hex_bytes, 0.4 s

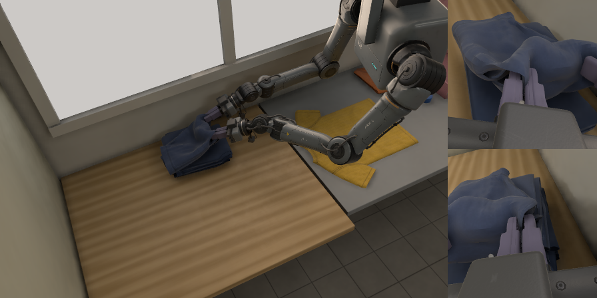R -180 1214 1322, -89 33 -32, -34 0 94, 7. L -148 1214 1218, -94 33 11, 12 0 99, 6. Base. Camera 1355, -6 73 68, 100 9 0

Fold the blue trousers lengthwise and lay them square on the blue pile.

6E27E875386C7E77D4EE66E487075E86A7D67E6F35800800800
